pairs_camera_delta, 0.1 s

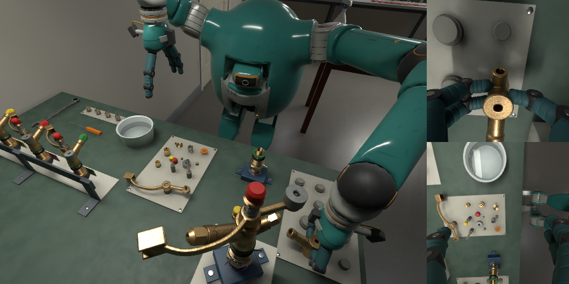R -137 -174 603, -1 72 69, 38 -64 67, 126, tips 0 -75 146, 12 74 147, -12 74 147. L 224 237 488, -2 72 69, -37 64 -68, 20, tips 0 20 129, 12 -15 131, -12 -17 131. Base. Camera 537, 2 -73 -69

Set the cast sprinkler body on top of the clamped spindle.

R: position x=+0 y=+0 z=+0 | L: position x=+0 y=-6 z=-8 rotation rx=-0.3 ry=-0.1 rz=+0.1 grip=-15 thumb thumb_x=+0 thumb_y=-17 thumb_z=-10 index index_x=+0 index_y=+16 index_z=-8 middle middle_x=+0 middle_y=+18 middle_z=-9
